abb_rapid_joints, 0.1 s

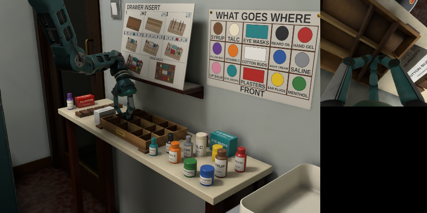R joints -36 14 74 -39 -103 -72, 401 146 864, 0 -3 -100, -24 97 -3, 0, tips 0 -12 152, 6 3 151, -6 3 151. Torso joints 826. Base. Camera -54 -1131 1335, 41 86 -31, 90 -44 -1
MoveAbsJ [-36.3,13.9,74.0,-39.3,-103.2,-71.9], vmax, fine, tool0;
g_MoveTo 0.3;
Set_thumb [0.0,-12.5,151.9];
Set_index [5.6,3.2,151.4];
Set_middle [-5.5,3.2,151.5];
Set_torso [825.7];
Set_base [0.0,0.0,0.0];

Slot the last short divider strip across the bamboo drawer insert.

MoveAbsJ [-36.3,14.0,72.4,-39.1,-102.1,-70.9], vmax, fine, tool0;
g_MoveTo 16.9;
Set_thumb [0.0,7.5,140.3];
Set_index [-18.5,-10.3,132.2];
Set_middle [18.6,-11.3,131.9];
Set_base [-0.1,0.0,0.0];
